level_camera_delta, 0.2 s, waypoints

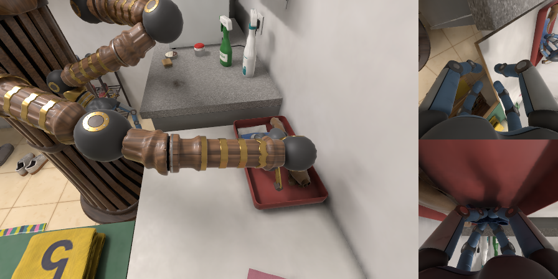R 169 558 461, -3 74 67, -74 -47 48, 9, tips 0 -15 177, 13 -2 176, -3 14 176, -14 2 176. L -335 537 539, 65 74 -17, 69 -48 54, 45, tips 0 33 179, 33 0 179, 0 -32 179, -32 0 179. Base. Camera 1419, -4 74 68, 100 5 0

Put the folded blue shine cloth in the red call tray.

R500507497498501500491t500505497i492502496m502492496r507498496 L500500500500500500501t500500500i500500500m500500500r500500500 B500500500
